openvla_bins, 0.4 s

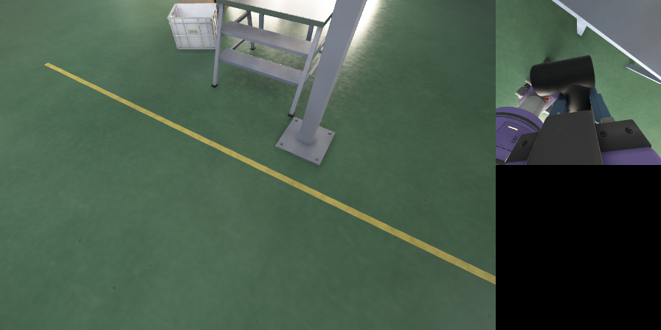R 508 -2952 2526, 3 53 85, -98 17 -8, 41. Base. Camera 1442, -3 -53 -85

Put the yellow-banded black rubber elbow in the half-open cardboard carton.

128 128 128 128 128 128 85 163 42 141
